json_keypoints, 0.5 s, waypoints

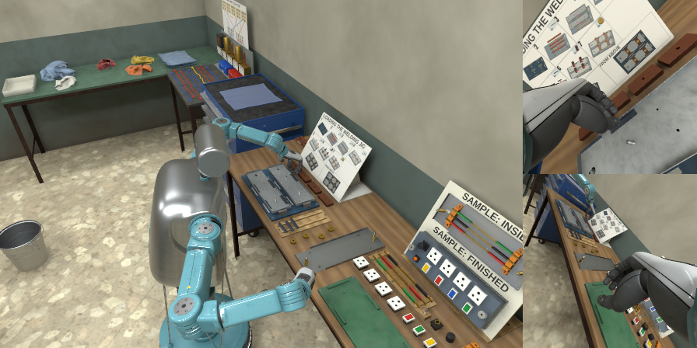R 392 -437 192, 15 21 -97, 55 79 26, 22, tips 15 29 124, 22 65 125, 4 65 125. L 544 387 65, 1 0 -100, -97 -25 0, 6, tips 15 -37 124, 21 -58 125, 4 -57 126. Base. Camera 173 -1203 1198, 10 81 -57, 99 -15 -4
{"right": {"points": [373.3, -462.2, 307.6, 380.0, -453.2, 186.3, 403.0, -420.2, 197.2], "thumb": [14.9, 28.7, 124.0], "index": [21.6, 65.5, 125.4], "middle": [4.1, 65.2, 125.4]}, "left": {"points": [543.2, 387.1, 184.5, 531.2, 383.7, 64.5, 556.5, 390.1, 64.6], "thumb": [15.0, -36.6, 124.3], "index": [21.1, -58.0, 125.4], "middle": [4.5, -57.4, 125.5]}, "base": [0.0, 0.0, 0.000]}

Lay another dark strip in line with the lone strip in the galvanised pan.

{"right": {"points": [373.2, -462.3, 307.5, 379.8, -453.4, 186.2, 403.0, -420.0, 197.2], "thumb": [14.7, 28.7, 124.0], "index": [21.5, 65.5, 125.4], "middle": [4.0, 65.4, 125.4]}, "left": {"points": [504.1, 196.9, 211.5, 489.5, 193.4, 91.5, 518.9, 200.9, 91.5], "thumb": [15.0, -33.9, 124.2], "index": [21.1, -59.9, 125.4], "middle": [4.5, -59.3, 125.5]}, "base": [0.0, 0.1, 0.000]}
